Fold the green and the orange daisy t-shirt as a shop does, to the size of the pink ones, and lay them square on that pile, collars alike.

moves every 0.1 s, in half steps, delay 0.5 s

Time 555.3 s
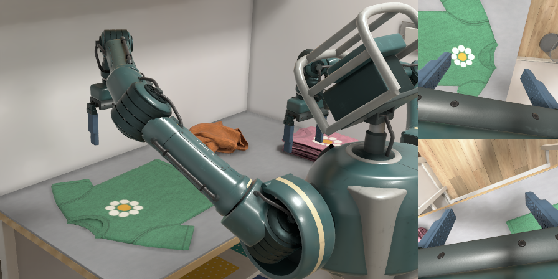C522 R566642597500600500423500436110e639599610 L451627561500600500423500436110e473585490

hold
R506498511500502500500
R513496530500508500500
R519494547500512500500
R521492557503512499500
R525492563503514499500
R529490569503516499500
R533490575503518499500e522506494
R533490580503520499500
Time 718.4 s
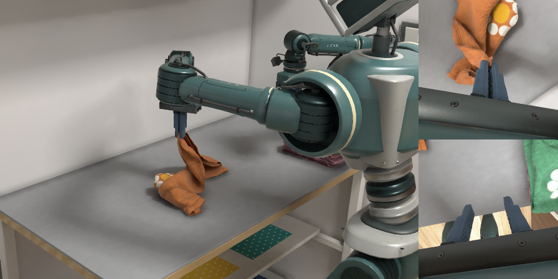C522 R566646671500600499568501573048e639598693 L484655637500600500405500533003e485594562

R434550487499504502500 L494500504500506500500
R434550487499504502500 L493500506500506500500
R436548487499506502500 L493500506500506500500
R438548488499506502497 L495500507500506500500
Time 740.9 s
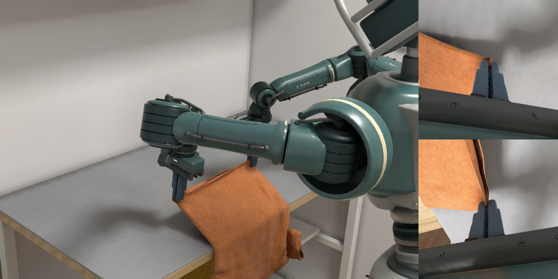C522 R537673634492599507427489567003e611596644 L486674578492599507427490567003e482596504

hold
hold
hold
hold
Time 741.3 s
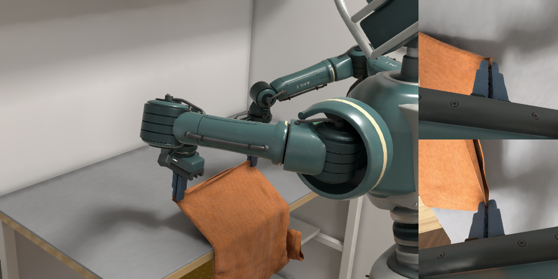C522 R537673634492599507427489567003e612596644 L486674578492599507427490567003e482595504

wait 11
R479506519504500502500 L476506520503500503500
R457514540507500505500 L457514540507500505500
R446518549506500507500 L449518548506500507500
R449514548508500508500 L447516547506500507500
R450514546508500508500 L447514547508500508500
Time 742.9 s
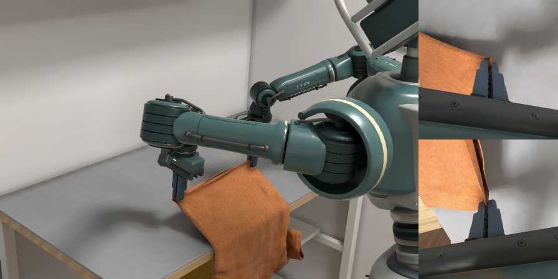C522 R537673634492599507427489567003e612596644 L486674578492599507427490567003e482595504

R452514545508500508500 L451512542508500508500
R470510529 L469508526504500506500
L489502510
hold
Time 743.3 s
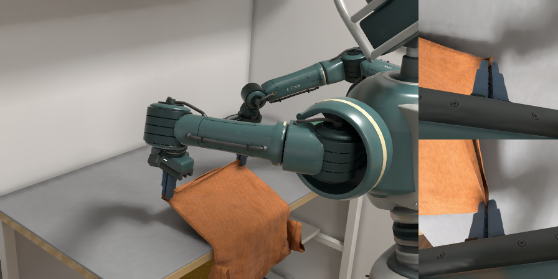C522 R528676642489599510427485567003e607599642 L477676586489599510427485567003e484598508

hold
hold
hold
B502500500
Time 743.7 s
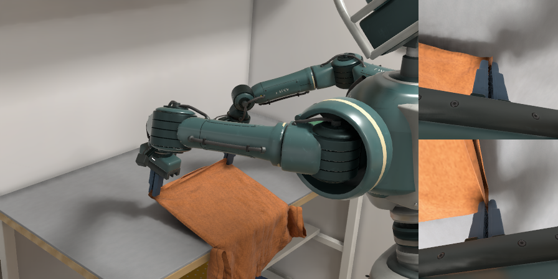C522 R520678649485598514428480566003e600602639 L469679593485598513428480566003e486602515

B509500500
R499500502 B522500500
B537500500
B550500500
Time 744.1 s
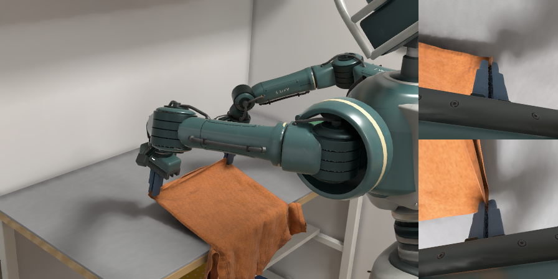C522 R520678649485598514428479566003e600602639 L469679593485598514428480566003e486602515

B557500500
B560500500
B558500500
B552500500
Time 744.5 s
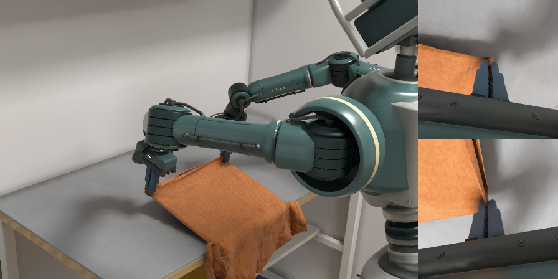C522 R516677653485598514428479566003e597602642 L465678597485598514428479566003e483602518

B542500500
B529500500
B514500500
hold
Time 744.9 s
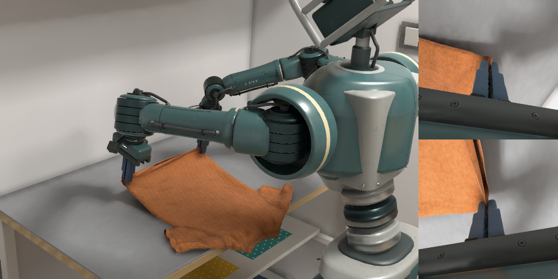C522 R498678670485598514428479566003e580602658 L446679614485598514428480566003e466602534

hold
hold
hold
hold
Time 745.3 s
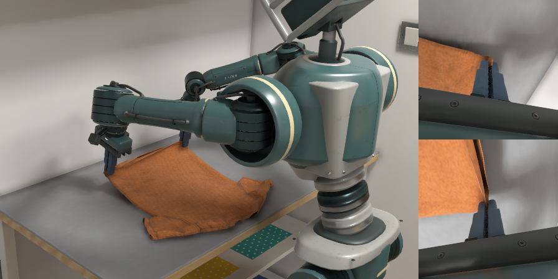C522 R485678682485598514428480566003e566602671 L434679626485598513428480566003e452602547

hold
R497516503 L497516503
R492534508 L492534508
R490542509 L489542510
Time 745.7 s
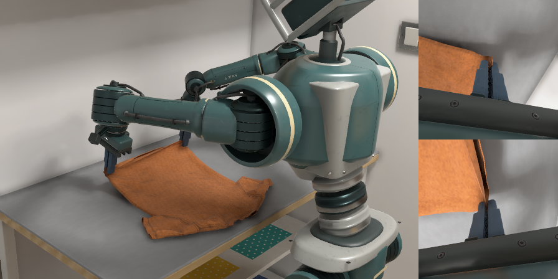C522 R486678681485598514428479566003e565602671 L434679625485598514428480566003e451602547

R490538509 L489538510
R492532508 L492530508
R492524508 L493524506
R495520507 L493520506502500501500
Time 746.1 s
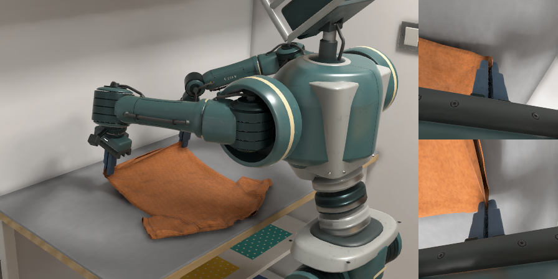C522 R485680682485598514428480566003e565603671 L434681626485598513428480566003e451603547

R496518505 L495518507
R497512503 L497512503
L497504501
hold
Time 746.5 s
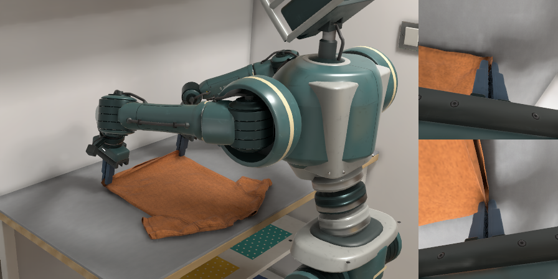C522 R483688683485598514428480566003e562608669 L432689628485598513428480566003e454609551

R500500500
R499500502500500500511 L500500500500500500511
R496500505 L497500503
R493500506500500500514 L493498506500500500516
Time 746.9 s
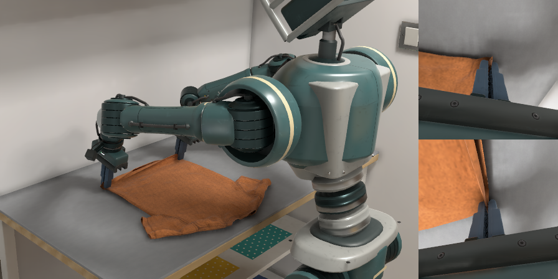C522 R482691684485598514428480566003e560611667 L431692629485598514428479566003e455611552

R491498507 L492498508
R491498507502500501509 L492498509500500500509
R487498510501500503500 L488498512501500503500
R483498514503500503506 L485498515503500503506
